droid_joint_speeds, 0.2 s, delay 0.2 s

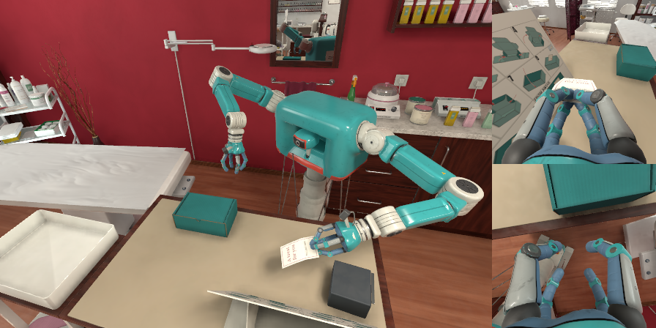R joints 117 53 -104 111 -77 59 6, 455 -123 181, 21 10 -97, -32 -93 -17, 51, tips 0 -32 123, 32 0 123, 0 32 123, -33 0 123. L joints 18 80 -15 107 -75 25 -71, 546 376 201, 77 -54 -34, -21 -72 66, 0, tips 0 6 122, 7 0 122, 0 -6 122, -7 0 121. Torso joints 396. Base. Camera 989 630 817, -52 -65 -56, -76 64 -4

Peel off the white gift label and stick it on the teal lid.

[0.00, 0.00, 0.00, 0.00, 0.00, 0.00, 0.00, 0.59, 0.000, 0.000, 0.000, 0.000, 0.000, 0.000, 0.000, 0.000, 0.000, 0.000, 0.000, 0.000, 0.12, -0.40, 0.11, 0.21, -1.61, 0.50, 1.46, 1.00, 0.000, 0.023, 0.010, 0.029, 0.000, 0.019, 0.000, -0.022, 0.017, -0.029, 0.000, 0.019, 0.000, 0.000, 0.000, 0.00]
